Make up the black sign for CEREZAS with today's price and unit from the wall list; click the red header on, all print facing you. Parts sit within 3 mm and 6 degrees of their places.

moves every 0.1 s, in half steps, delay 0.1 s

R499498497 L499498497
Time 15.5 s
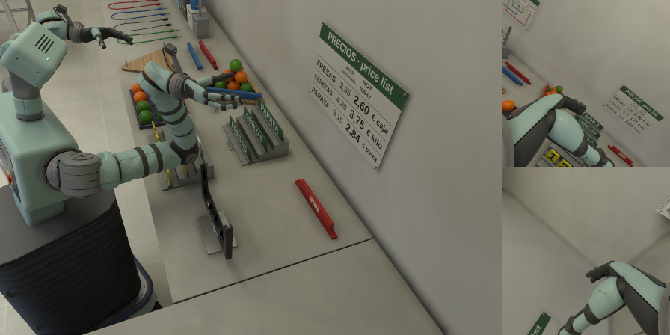C544 R491614430597489521521505402081t513490603i518589604m503590605e452690459 L399634517579516441443484420080t513510603i518411604m503411605e312658576

B495500496
B482500486
B467501475
B459501469
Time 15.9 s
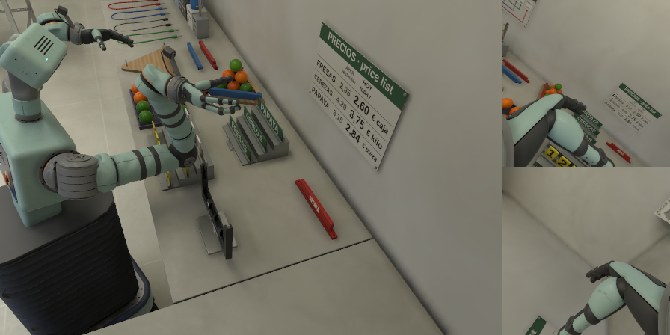C544 R487615421598490517517504402081t513490603i518589604m503590605e447690450 L398635512576516437440483422080t513510603i518411604m503411605e312658572

B462501471
R495496497 B474500480
L513504513 B489500491
B499500491
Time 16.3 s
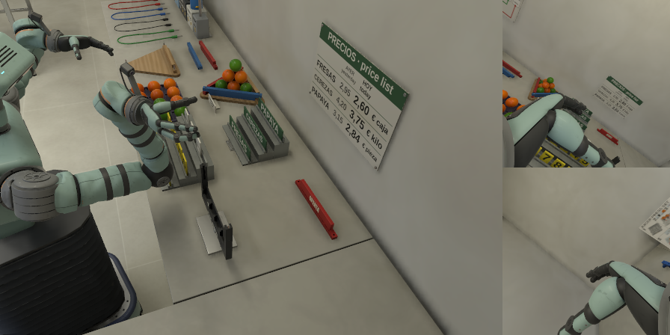C544 R471613400599488511511506401081t513490603i518589604m503590605e439690436 L388633496573516433435485426080t513510603i518411604m503411605e311658566

B502500480
B502499466
B501498454
B500497444
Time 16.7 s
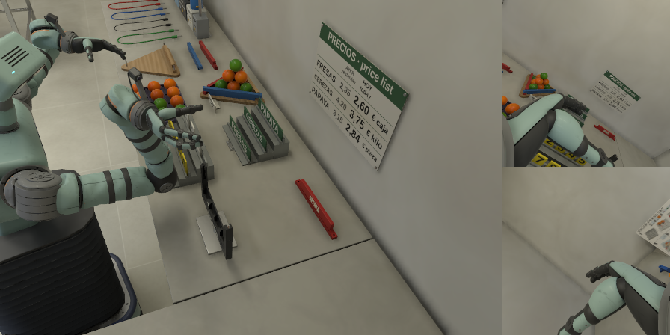C544 R471614389599489501501505400081t513490603i518589604m503590605e439690424 L398634493566515426428483433080t513510603i518411604m503411605e325658566

B500497436
B501497430
B502497427
B502497426
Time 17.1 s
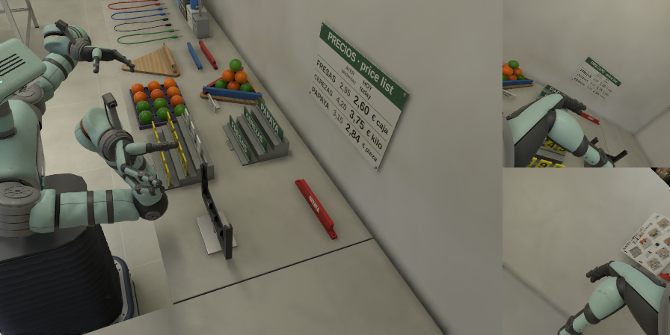C544 R460615357597489480481505402081t513490603i518589604m503590605e436690399 L410634474549516414415484449080t513510603i518411604m503411605e354659562

B501497428
B501497432
B501497439
B500498448
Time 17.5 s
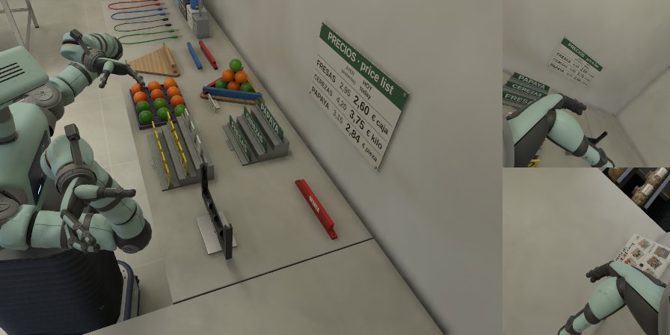C544 R445614332592489462463505407081t513490603i518589604m503590605e430690381 L418634456532516407407484466080t513510603i518411604m503411605e376658555

B500499459
B501499471
B501499483
hold
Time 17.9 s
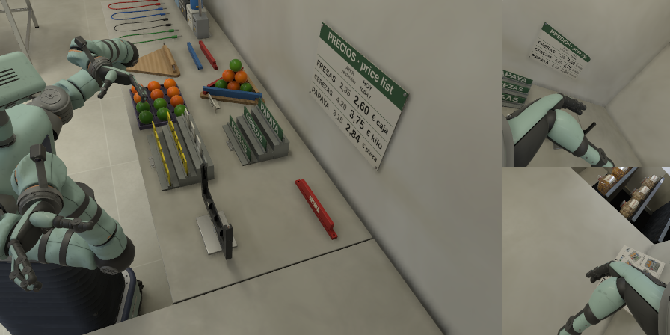C544 R433614318587489452452505412081t513490603i518589604m503590605e423690366 L421634445521516403404484477080t513510603i518411604m503411605e393658546

hold
hold
hold
hold
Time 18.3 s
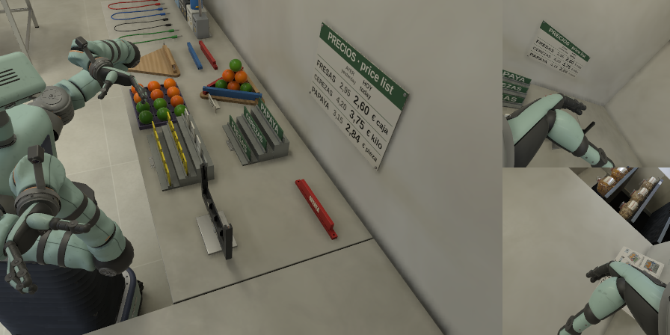C544 R433614318587489452452505412081t513490603i518589604m503590605e423690366 L421634445521516403404484477080t513510603i518411604m503411605e394658546

hold
L500500500503500499500
L511508505512498500500
L534524517526498500500e480488513
L558542540542498501500e453480525
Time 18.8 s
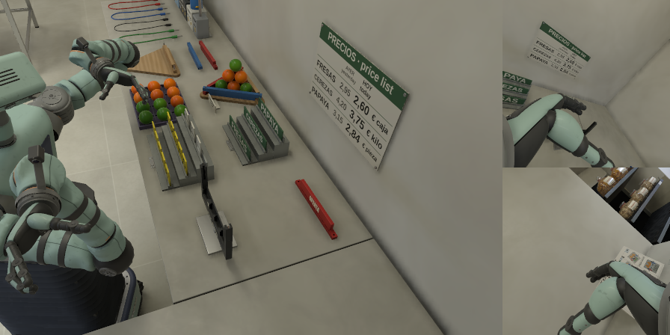C544 R433614318587489452452505412081t513490603i518589604m503590605e423690366 L423636446521522405404485475080t513510603i518411604m503411605e391657547

L577556569554498504500e434470531
L586564603558496506500e422468533
L583562637553498506500e412470529
L571556663543498507500e406478527
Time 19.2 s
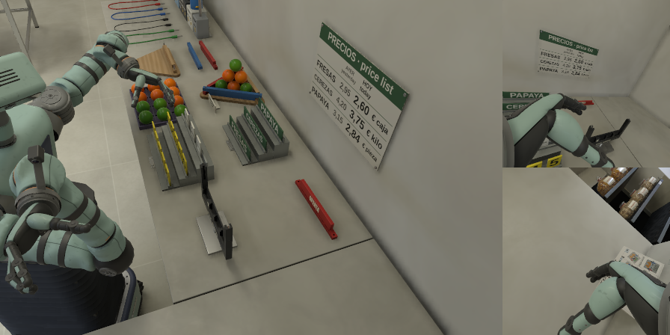C544 R433614318587489452452505412081t513490603i518589604m503590605e423690366 L438649460521554418405492470080t513510603i518411604m503411605e379652552

L552546674534496503500e409484520
L530536664526494500500e420490513
L513526635519492500500
L503516588513494499500
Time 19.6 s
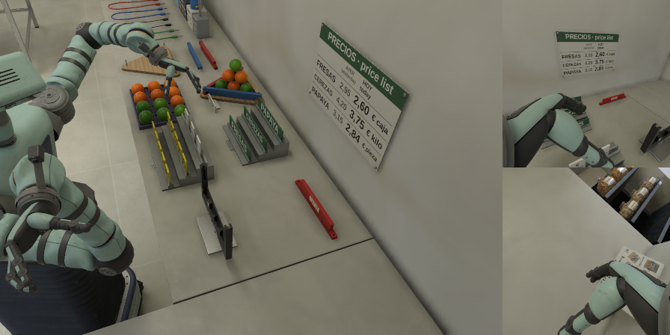C544 R433614319587489452452505412081t513490603i518589604m503590605e423690366 L451661501521574436406498467080t513510603i518411604m503411605e356648557

L499506538
hold
L499496497
hold
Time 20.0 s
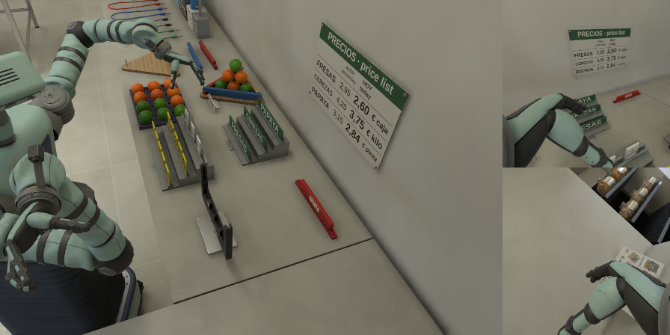C544 R433614319587489452452505412081t513490603i518589604m503590605e423690366 L451663509522577440406500465080t513510603i518411604m503411605e353648558

hold
hold
L495496497
L493492496
hold
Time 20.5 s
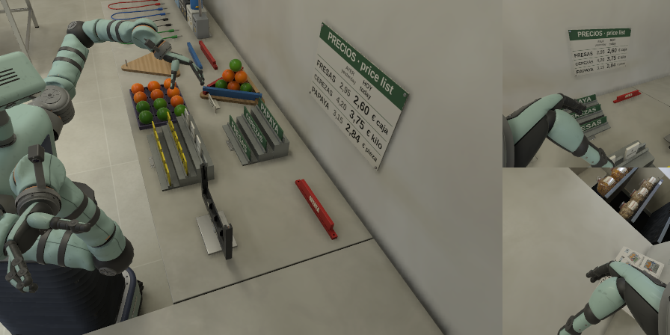C544 R433614319587489452452505412081t513490603i518589604m503590605e423690366 L451663509523577440406500465080t513510603i518411604m503411605e353648558

hold
hold
Rt500504501i500496501m500496500 L498520496t500496501i500504501m500504500
Rt500510501i500490501m500490500 L498546496t500490501i500510501m500510500
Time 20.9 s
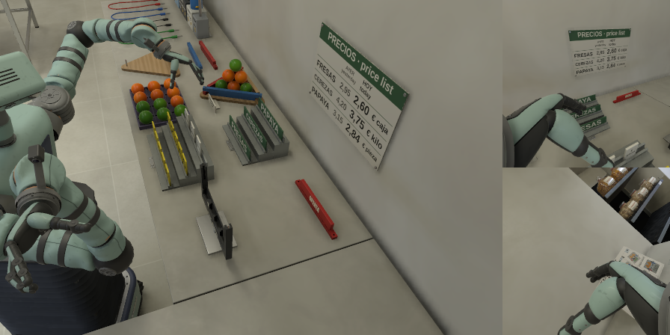C544 R433614319587489452452505412081t513490603i518588605m503589605e423690366 L451665509523577440406500465080t513510603i518412605m503411605e353648558

Rt500511501i500488501m500488500 L498568499t500489501i500512501m500512500
Rt500513500i500488500m500488500 L498584499t500487500i500512500m500512500
Rt500511500i500489500m500488500 L498582499t500489500i500511500m500512500
Rt500512500i500489500m500488500 L498570499t500489500i500511500m500512500
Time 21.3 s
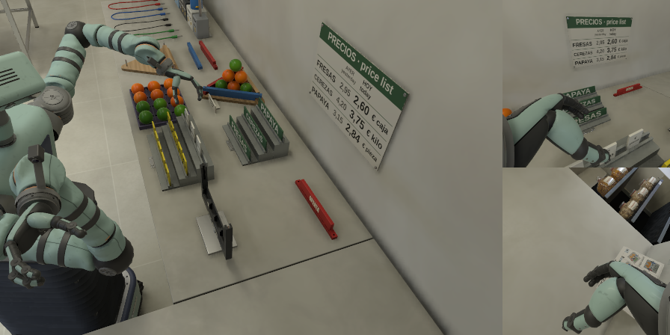C544 R433614319587489452452505412057t513504605i518573605m503575605e423690366 L451682509523577440406500465057t513495605i518427605m503425605e351649558

Rt500513500i500489500m500488500 L498552499t500487500i500511500m500512500
Rt500512500i500489500m500488500 L497534498t500488500i500511500m500512500
Rt500501500i500498500m500498500 L497514498t500490500i500505500m500505500
Rt501511498i500492499m500496499 L497502498t500497500i500506500m500505500
